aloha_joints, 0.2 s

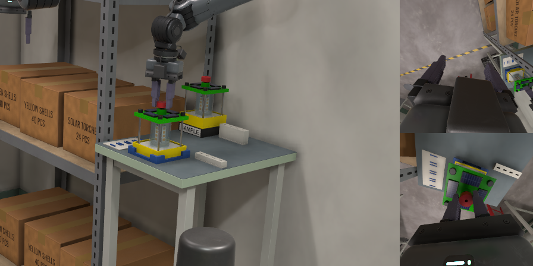R joints 18 39 -78 102 -50 -57 -24, 198 -143 934, 1 0 -100, -52 -86 -1, 31. L joints -3 -9 18 107 -34 -103 15, 392 279 1072, 0 0 -100, 0 -100 0, 94. Torso joints 736. Base. Camera -1610 219 1339, 94 -25 -25, -24 -97 8
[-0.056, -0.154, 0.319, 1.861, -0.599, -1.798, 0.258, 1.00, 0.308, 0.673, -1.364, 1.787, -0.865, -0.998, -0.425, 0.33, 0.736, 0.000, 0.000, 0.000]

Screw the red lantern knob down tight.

[-0.056, -0.153, 0.317, 1.861, -0.599, -1.797, 0.259, 1.00, 0.180, 0.651, -1.194, 1.780, -0.891, -1.056, -0.059, 0.16, 0.736, 0.000, 0.000, 0.000]
